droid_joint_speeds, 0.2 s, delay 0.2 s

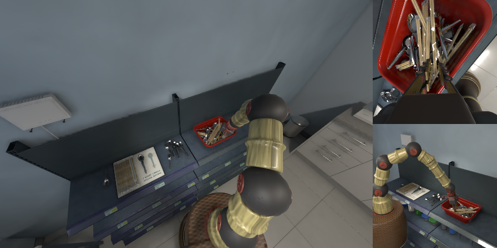R joints 27 19 40 88 35 23 -16, 605 -223 103, 30 10 -95, -62 -73 -28, 20. Torso joints 447. Base. Camera 55 173 957, 65 -13 -75, -20 -98 0

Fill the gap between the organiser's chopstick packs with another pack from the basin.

[0.02, 0.05, 0.09, -0.11, 0.19, -0.01, -0.19, 0.85, 0.000, 0.000, 0.000, 0.00]
